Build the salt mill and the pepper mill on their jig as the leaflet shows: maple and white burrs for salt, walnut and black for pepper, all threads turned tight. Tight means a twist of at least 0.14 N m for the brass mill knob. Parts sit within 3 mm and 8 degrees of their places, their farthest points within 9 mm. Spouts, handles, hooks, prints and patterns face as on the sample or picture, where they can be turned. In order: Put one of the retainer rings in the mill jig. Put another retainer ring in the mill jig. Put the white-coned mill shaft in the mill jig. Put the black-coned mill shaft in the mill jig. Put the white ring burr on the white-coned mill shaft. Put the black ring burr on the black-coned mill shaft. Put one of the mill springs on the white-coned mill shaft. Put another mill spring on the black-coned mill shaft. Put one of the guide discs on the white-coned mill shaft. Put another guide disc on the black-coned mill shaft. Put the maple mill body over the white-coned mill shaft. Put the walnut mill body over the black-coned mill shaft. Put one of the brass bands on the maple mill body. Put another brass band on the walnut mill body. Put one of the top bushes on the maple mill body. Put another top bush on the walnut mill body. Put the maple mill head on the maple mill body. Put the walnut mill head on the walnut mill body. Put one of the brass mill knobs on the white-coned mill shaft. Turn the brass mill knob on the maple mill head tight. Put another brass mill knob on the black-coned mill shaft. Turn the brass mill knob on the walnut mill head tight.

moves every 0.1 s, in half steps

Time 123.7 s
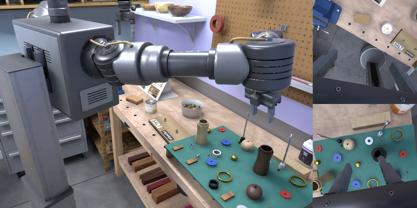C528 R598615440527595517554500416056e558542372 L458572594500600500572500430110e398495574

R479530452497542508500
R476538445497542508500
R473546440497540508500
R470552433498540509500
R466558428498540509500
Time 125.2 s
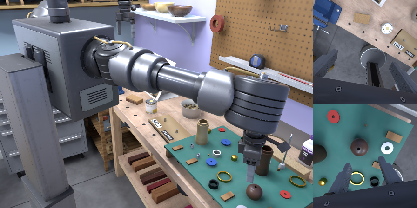C528 R578648399508600495452500412056e546556353 L458572594500600500572500430110e398495574

R474542451505542506500
R474542451505542506500
R475542454505540506500
R478540456505538506500
R482530467506530505500
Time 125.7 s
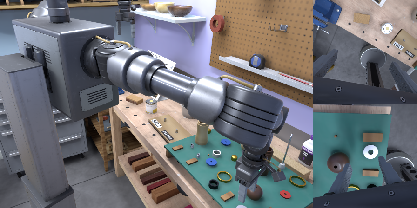C528 R572658387501600498425500433056e540559346 L458572594500600500572500430110e398495574

R489520477504520501500
hold
R498502496500502500500
hold
R500500500
hold
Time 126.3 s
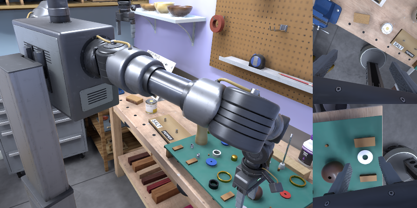C528 R571661384501600500420500440056e538559344 L458572594500600500572500430110e398495574

R497508500
R499520502
R499532502
R500540503
R500540500
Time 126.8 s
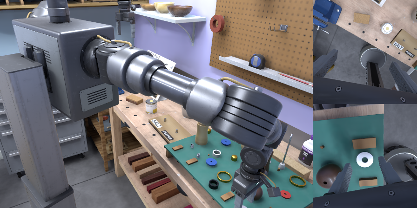C528 R571666384501600500420500440056e541559346 L458572594500600500572500430110e398495574

R500532500
R498520499
hold
hold
hold
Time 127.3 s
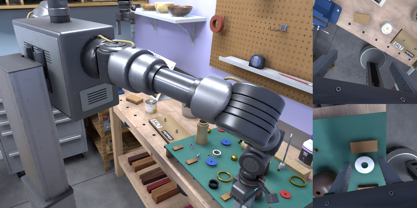C528 R570671384501600500420500440056e543560349 L458572594500600500572500430110e398495574

hold
R502500501502500501477
hold
hold
hold
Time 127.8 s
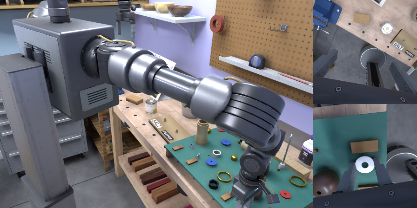C528 R571671384500600500420500440036e543560349 L458572594500600500572500430110e398495574

hold
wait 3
R499482502500494500500
R498464503500488500500
R493440510498476499500
R486428519498466499500
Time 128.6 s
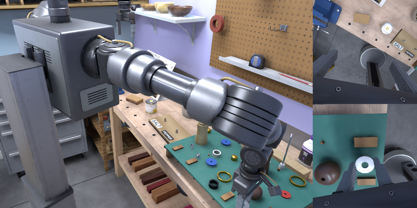C528 R570663386500600500427500432036e540559346 L458572594500600500572500430110e398495574

R477426538500458500500
R469436552499458502500
R462450569499458502500
R454462583499458502500
R447474595500458500500
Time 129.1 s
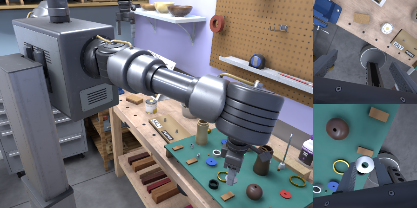C528 R561650401500600500455500411036e542558347 L458572594500600500572500430110e398495574

R441484603500460500500
R436494607500462500500
R437500608500464503500
R439502609500462503500e569490621
R440504607502462501500e561488633
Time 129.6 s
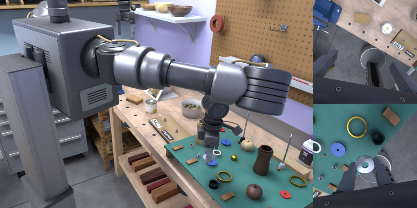C528 R546649426500600500486500401036e557556369 L458572594500600500572500430110e398495574

R442504609500460500500e556494646
R442504609500460500500e544500652
R445502611500460500500
R449502612500460500500
R453504614502460501500
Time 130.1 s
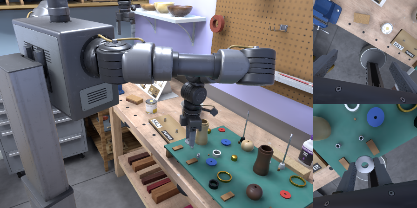C528 R533650453501600499519499402036e567556406 L458572594500600500572500430110e398495574

R456504617502460501500
R461504616500462500500
R465504618500460500500e477496632
R467502618500460500500
R471502620502460501500
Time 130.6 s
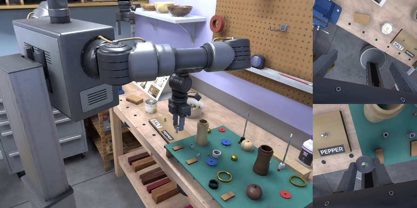C528 R524651481500600499551499414036e563556440 L458572594500600500572500430110e398496574

R475502621502462501500
R479504619500462500500
R479504622500462500500
R479504622500462500500
R478510621503464500500
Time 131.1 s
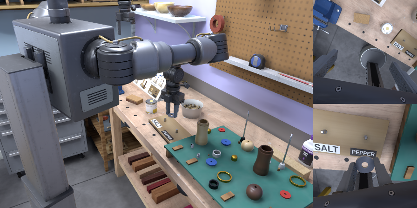C528 R519652511500600499575499434036e551557464 L458572594500600500572500430110e398496573

R479516619503462500500
R480526610503462500500e428506584
R485536601501460498500e423514577
R487548585501458498500e427530565
R490558567500458500500e434546548
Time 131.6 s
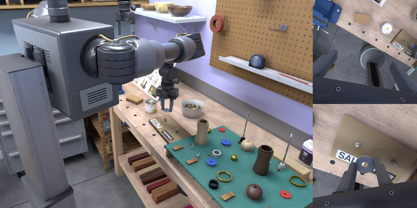C528 R514660536500600499593500463036e533561484 L457572594500600500572500430110e398495574

R494564545500460500500
R497564530501464498500
R500554513501474498500
R500536503503484500500
R501516498
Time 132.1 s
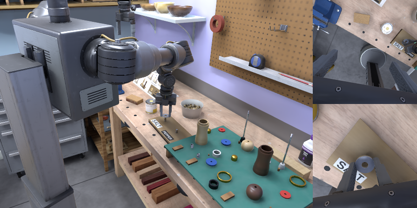C528 R514672541500600500599500484036e523570490 L457572594500600500572500430110e398495574

R501506498500496500500
hold
R500500500500500500500
hold
hold
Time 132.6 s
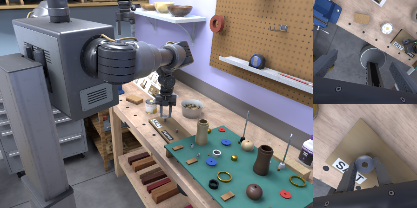C528 R514673541500600500599500486036e523571490 L457572594500600500572500430110e398495574

R500506500
R500512500
R499518502
R499518502
R500522500
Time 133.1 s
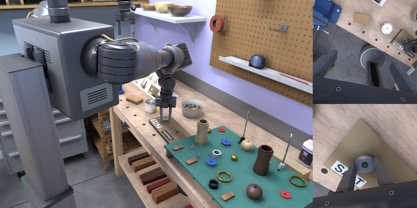C528 R514676541500600500599500485036e522573490 L458572594500600500572500430110e398495574

R501524498
R501522498
R500516500
hold
R500504500
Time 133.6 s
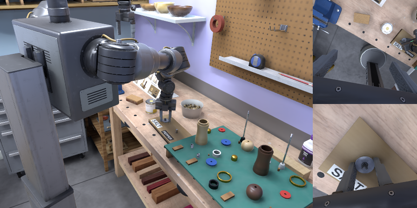C528 R514680541500600500599500485036e520576491 L457572594500600500572500430110e398495574

hold
hold
R500502500500500500520
hold
hold
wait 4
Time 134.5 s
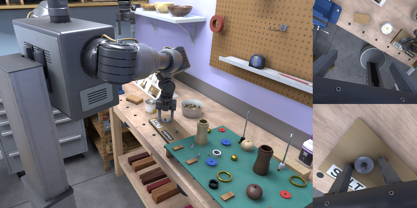C528 R514680541500600500599500485056e520576491 L458572594500600500572500430110e398495574

hold
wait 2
R498488499500510500500
R502474497500520500500
R513456490500532500500
R521448478500538500500
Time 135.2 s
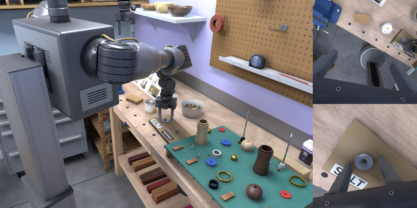C528 R514676541500600500597500474056e523574489 L457572594500600500572500430110e398495574

R534442468500542500500
R544442458500542500500
R557442447500544500500
R564444438499542502500
R573444432500540500500
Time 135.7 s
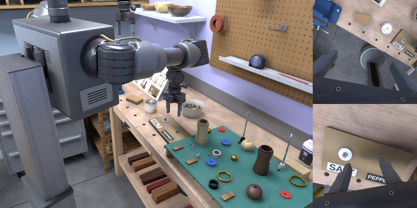C528 R526662530500600500581500442056e540565477 L458572594500600500572500430110e398495574

R576446427500538500500
R576450427500538500500
R574456428499540502500e555464426
R570458432499540502500e546452432
R570458432497542500500e540454433
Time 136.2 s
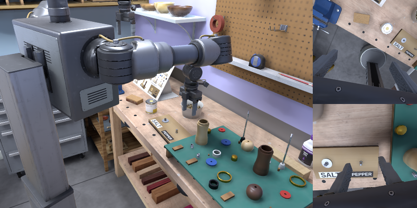C528 R544651513500600500558500418056e555556458 L458572594500600500572500430110e398495574

R567460433500542500500e534462428
R570460432500542500500
R570458432500542500500e528456426
R570460432499542502500e522462429
R570458432500542500500e517464433
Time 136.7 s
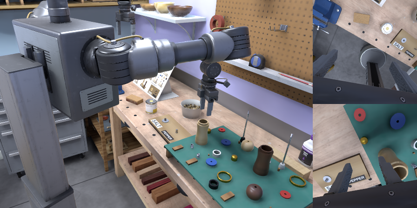C528 R560641497500600500526501403056e562547441 L458572594500600500572500430110e398496574

R570458432498544499500e517476430
R569458434498542499500e511470438
R569460434500542500500e507464440
R571458435500542500500
R570458432500544500500
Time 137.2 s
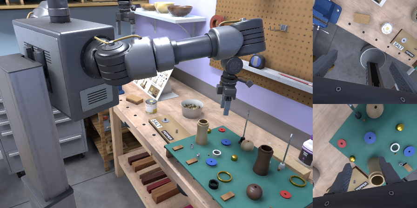C528 R577631481500600500490500400056e565539425 L458572594500600500572500430110e398495574

R570458432500542500500
R570460432500542500500
R568462436499542502500e497476463
R568464436498542499500e496472472
R563470439498542499500e496480475
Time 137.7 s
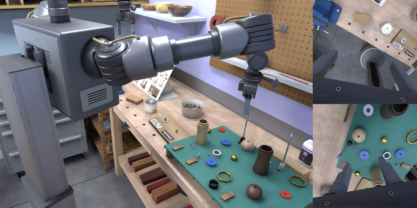C528 R594621465500600500456500410056e565535414 L458572594500600500572500430110e398495574

R557480443498542499500e500498480
R553492449500542500500e501504486
R549502454500542500500
R547514457500542500500
R540524463500542500500
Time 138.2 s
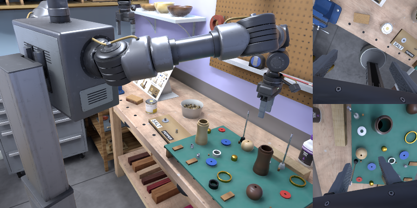C528 R607620453500600500427500431056e565536410 L458572594500600500572500430110e398495574

R534534468500542500500
R527544473498542499500
R524556478498542499500
R519564482500542500500
R512576487500544500500
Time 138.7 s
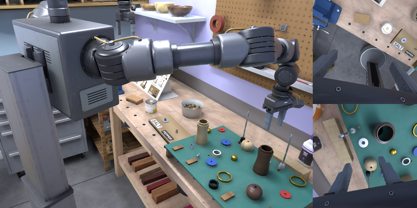C528 R614631446500600500408499461056e567545412 L458572594500600500572500430110e398495574

R509584492501542498500
R505594496500542500500
R504596498500540500500
R500590500500536500500
R499576502500530497500
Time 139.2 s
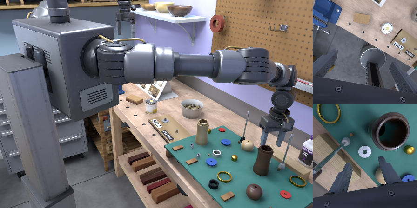C528 R615653445499600500400499494056e567560416 L458572594500600500572500430110e398495574

R499554502501522498500
R498534499501514498500
R500514500
R500504500500502500500
R500500500
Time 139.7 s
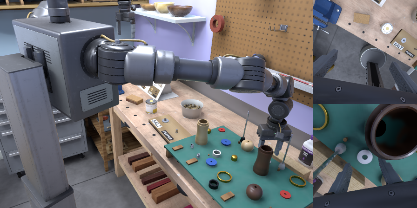C528 R615661445500600500400500506056e566565417 L458572594500600500572500430110e398495574

hold
hold
R500512500
R500526500
R498540499
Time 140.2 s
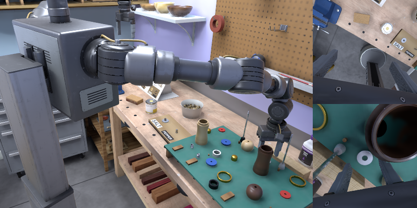C528 R615663445500600500400500506056e566567418 L457572594500600500572500430110e398495574

R500542500
R500536500
R500526500
R498514499
hold
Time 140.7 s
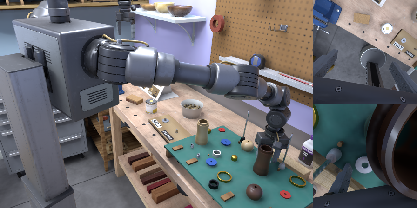C528 R615671445500600500400500506056e565573421 L458572594500600500572500430110e398495574

hold
hold
hold
R502500501500500500477
hold
hold
